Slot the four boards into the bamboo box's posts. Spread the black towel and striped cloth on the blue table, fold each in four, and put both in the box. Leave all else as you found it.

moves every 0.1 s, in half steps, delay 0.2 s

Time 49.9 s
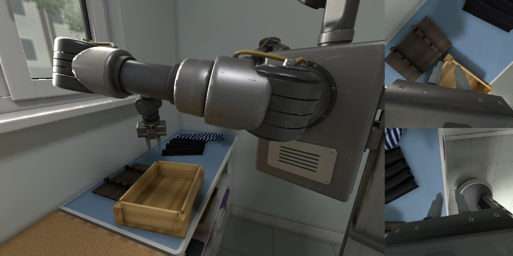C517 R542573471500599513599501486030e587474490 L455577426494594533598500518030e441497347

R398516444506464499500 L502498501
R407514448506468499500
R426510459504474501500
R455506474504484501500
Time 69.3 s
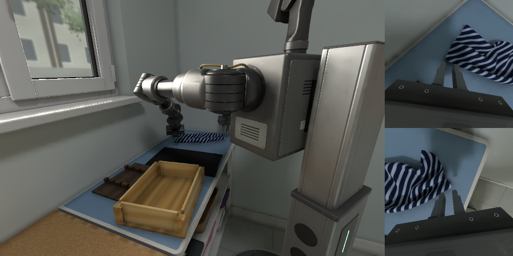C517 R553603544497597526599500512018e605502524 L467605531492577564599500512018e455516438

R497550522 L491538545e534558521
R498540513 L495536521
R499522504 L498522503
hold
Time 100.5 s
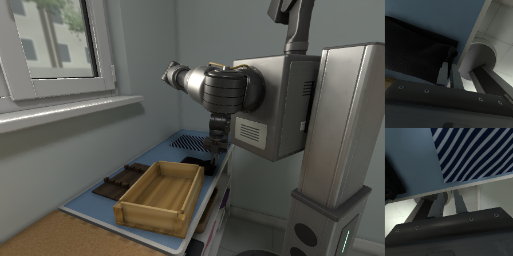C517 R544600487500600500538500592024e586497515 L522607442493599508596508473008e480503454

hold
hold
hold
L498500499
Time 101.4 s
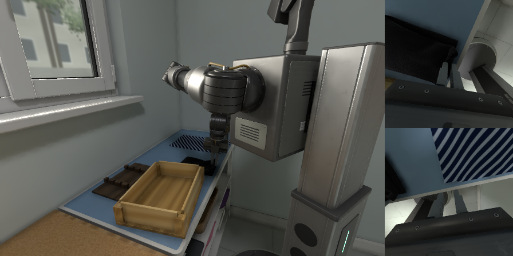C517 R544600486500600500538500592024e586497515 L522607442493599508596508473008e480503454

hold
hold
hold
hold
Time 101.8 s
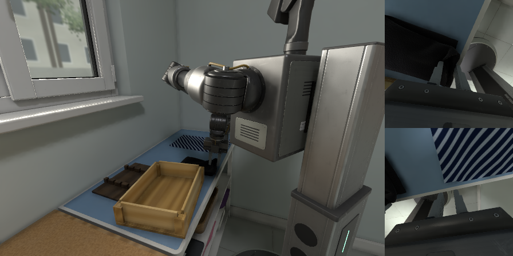C517 R544600487500600500538500592024e586497515 L522607442494600508596508473028e480503454

hold
Le494510498
Le482524495
L501498498e480534494
R497500505 L509484494496500502500e503504502
R494500513 L514466490491500503500e524464507
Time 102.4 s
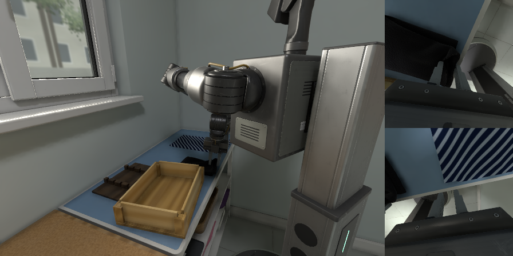C517 R544600487500600500538500592024e586497515 L522607442494600507596508473028e477506453

R496498512 L505446503488492506500
L486438524490480510500
L460458558504466512500
L441486586518456512500
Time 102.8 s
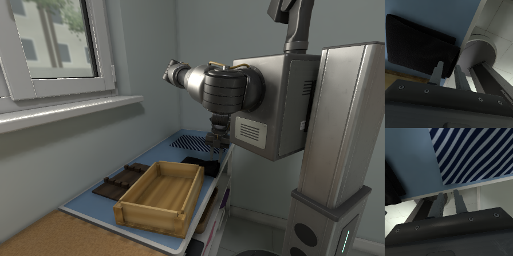C517 R543600488500600500538500592024e586497515 L522597444488599501597512480028e480497453

L432508602528452512500
R499500502 L432510606534450511500
L435510606535450512500e500504500
L433510604536448515500e510510507
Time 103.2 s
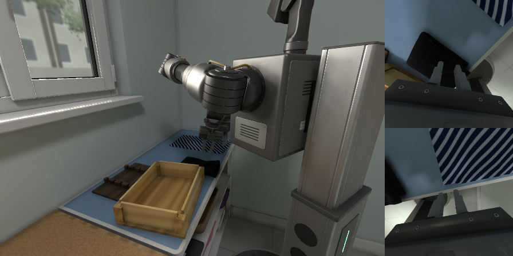C517 R543600488500600500538500592024e586497515 L509598463479597513597519514028e476495451

L433510604536450515500e515516510
L433510604536450515500e514526512
L430510605537450513500e520528514
L431510603537450513500e527530517
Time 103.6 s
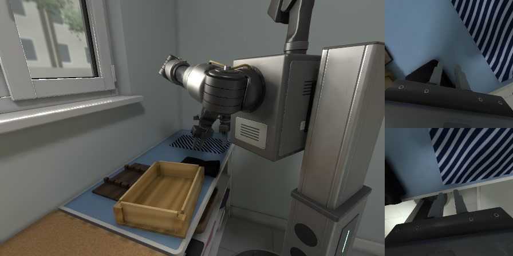C517 R543600488500600500538500592024e586497515 L498599481466591523586521546028e478497452

L432510602535450512500
L432508602534450514500
L434508600534450514500
L434508596534452514500
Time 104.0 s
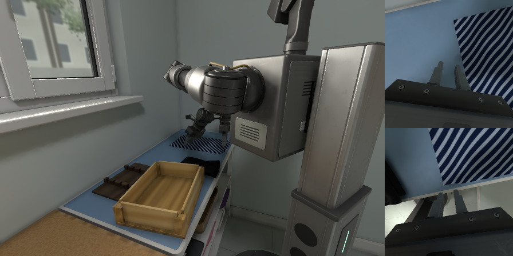C517 R543600488500600500538500592024e586497515 L483601502447580528561513578028e483504455

L446506579531460512500
L460504558523472509500
L480502532513484506500
hold
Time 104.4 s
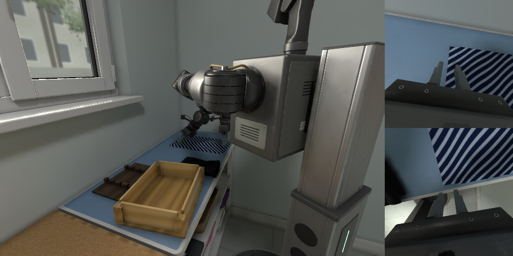C517 R543600488500600500538500592024e586497515 L474602515436572527540502591028e492514459

hold
L500500500
hold
hold
hold
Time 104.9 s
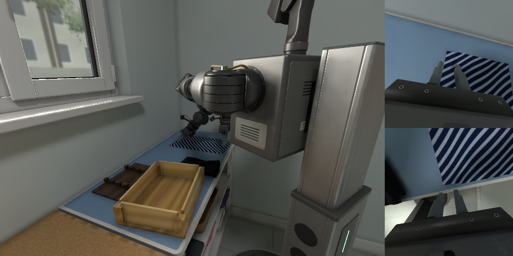C517 R543600488500600500538500592024e586497515 L473603517435571526538501593028e494516459

hold
L500502500
hold
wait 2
R490516500500500500506 L481508506500500500503
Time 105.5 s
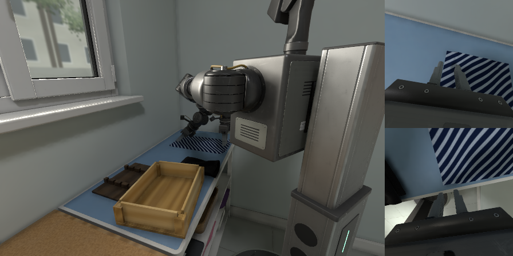C517 R543600488500600500538500592024e586497515 L473603517435571526538501593028e494516459

R480534501 L461518514500502500500e478526492
R471554500500502500500 L441532522e466544486
R467560502 L438540523501504498500e463554484
R474556502 L453542516e473554486
R484544501 L474536509e484546489
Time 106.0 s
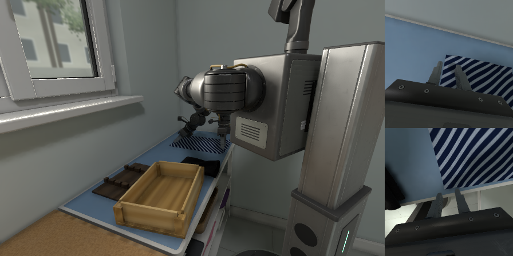C517 R539607488501600500539500592030e582504514 L465607520435571527539501592031e489523457

R496526502 L493524503502500501500
R500510500
hold
R500502500500502500500
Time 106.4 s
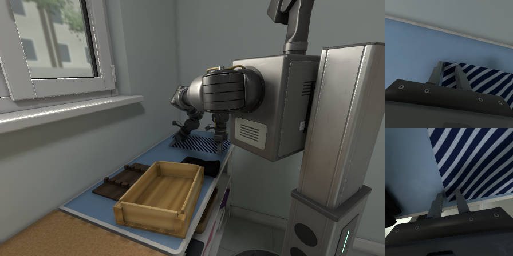C517 R536614489500600500539500592030e579509513 L460613522435571528539500592031e488529456

hold
hold
hold
R500500500500500500470 L500502500498500499469
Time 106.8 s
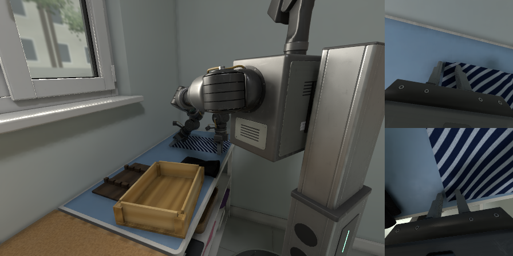C517 R536614489500600500540500592030e579509513 L460613522435570528539500592031e487529456

hold
hold
hold
L501502498
hold
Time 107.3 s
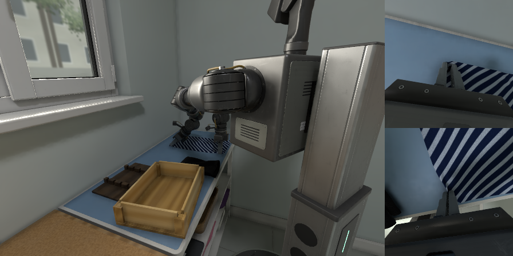C517 R536614489500600501540499592002e579509513 L460613522435571528539500592002e487529456

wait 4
R495498489 L498500489
R488494472 L490496472
R477492448 L477492448
R471490429500498500500 L465490427
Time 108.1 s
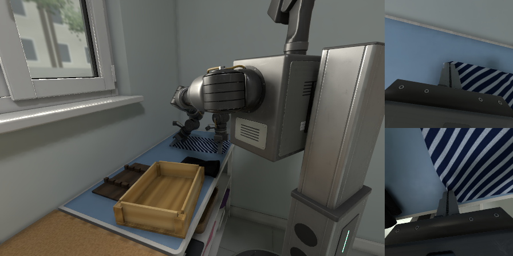C517 R536614487500600500540500592002e578509512 L460613520435571528539500592002e485528455

R470494414e447502461 L460494414500498500500
R469498408e441504452 L457498407
R473502416500498500500e445508453 L461502415
R479502432e457508461 L467502428500498500500
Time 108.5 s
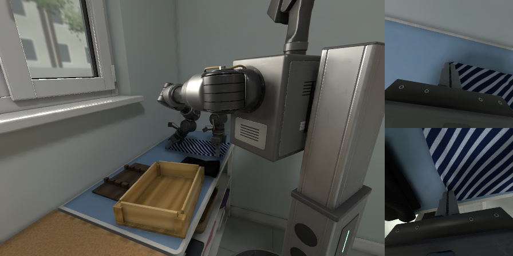C517 R529613470500600500539500592002e569509505 L452611502435571528539500592002e470524448

R487502455e472504474 L477500455
L489500478
R500502493
L497500501
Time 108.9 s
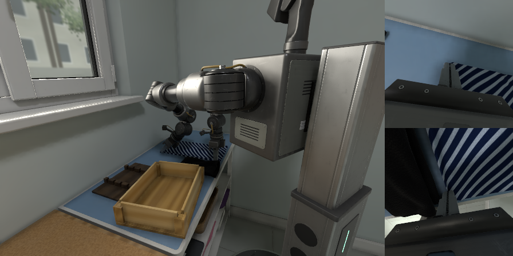C517 R527613462500600501538499592002e562510499 L449612494435571528538499592002e462522443

hold
hold
R502496501 L499496502
R506484512498498499500 L504484512
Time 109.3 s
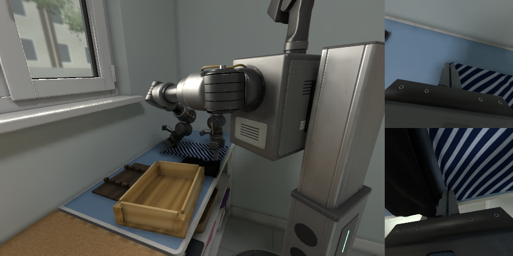C517 R527613462500600500538500592002e562510499 L449612494435571527538500592002e462522443

R512466528 L509466526499498502500
R520446545 L517446543e534458528
R525434559500498500500 L525432556e547446535
R528430568 L531426568502502501500e549444534
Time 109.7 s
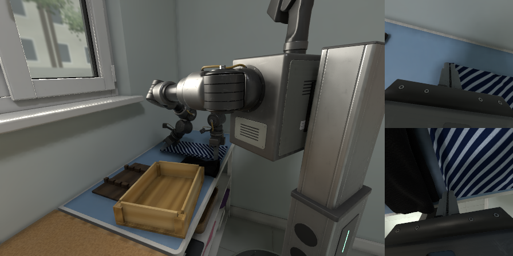C517 R528608467500600500538500593002e566505502 L450607498435571526538500593002e465519445

R530434576 L533432572500506500500
R531448582 L534448577500510500500
R532466588 L535468583500512500500
R534494589 L538494587502516501500
